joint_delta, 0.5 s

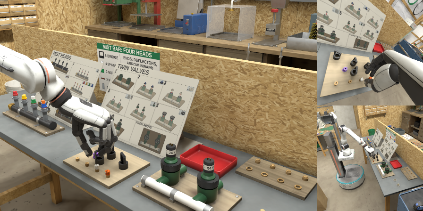R joints 47 8 106 16 38 -49, 524 -387 92, 2 0 -100, 91 -42 1, 15, tips 21 48 177, 34 85 178, 9 85 178, -14 57 94, -30 55 85. Torso joints 352. Base. Camera 95 -1225 581, 59 73 -35, 77 -63 0

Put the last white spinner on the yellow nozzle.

R498500506506487500499t500500500i500500500m500500500r500500500l500500500 B500500500
